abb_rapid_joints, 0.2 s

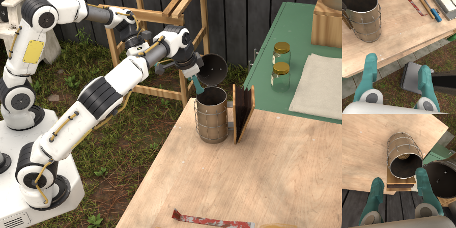R joints 18 45 58 69 135 -71 -140, 585 -48 1138, 26 3 -97, 7 100 5, 56. L joints 7 25 -8 99 -126 -76 -121, 487 131 1104, 7 -75 -65, -99 -11 3, 72. Torso joints 699. Camera 122 -1227 2108, 23 72 -65, 92 -38 -10
T_ROB_R: MoveAbsJ [18.4,45.2,58.5,68.9,135.4,-71.4,-139.6], vmax, fine, tool0;
T_ROB_R: g_MoveTo 56.4;
T_ROB_L: MoveAbsJ [6.5,25.4,-8.3,99.2,-125.7,-75.8,-121.3], vmax, fine, tool0;
T_ROB_L: g_MoveTo 72.0;
Set_torso [699.2];

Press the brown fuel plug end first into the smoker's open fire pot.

T_ROB_R: MoveAbsJ [18.8,45.2,58.7,69.2,135.7,-71.1,-139.7], vmax, fine, tool0;
T_ROB_L: MoveAbsJ [6.5,25.5,-8.3,99.1,-125.6,-75.8,-121.2], vmax, fine, tool0;
